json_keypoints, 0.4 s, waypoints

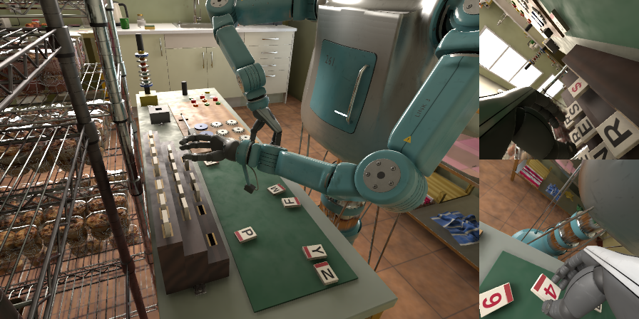R 276 -117 73, 33 0 -94, -87 39 -30, 28, tips 15 23 125, 21 66 126, 4 67 126. L 514 -55 140, 100 -1 4, 1 100 -4, 36, tips 15 -21 124, 21 -72 126, 4 -71 125. Base. Camera 597 563 501, -30 -79 -53, -94 33 3
{"right": {"points": [236.5, -117.1, 185.9, 297.1, -126.0, 79.9, 255.0, -107.4, 65.3], "thumb": [15.1, 23.1, 124.6], "index": [21.4, 66.1, 126.0], "middle": [3.9, 66.6, 125.5]}, "left": {"points": [394.0, -54.4, 134.4, 514.1, -27.2, 138.4, 513.6, -83.2, 140.8], "thumb": [14.8, -20.9, 124.4], "index": [21.5, -72.4, 125.6], "middle": [4.3, -71.4, 125.3]}, "base": [0.0, 0.0, 0.000]}

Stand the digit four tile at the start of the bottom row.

{"right": {"points": [230.7, -103.1, 182.3, 301.5, -112.9, 84.5, 276.8, -95.1, 70.6], "thumb": [17.0, 29.1, 123.6], "index": [21.2, 62.4, 125.2], "middle": [3.9, 65.2, 125.2]}, "left": {"points": [363.4, -39.9, 150.7, 477.5, 3.0, 130.5, 486.0, -53.6, 143.6], "thumb": [15.2, -19.6, 124.1], "index": [20.7, -73.6, 125.4], "middle": [4.3, -73.0, 125.4]}, "base": [-0.1, -0.1, 0.000]}
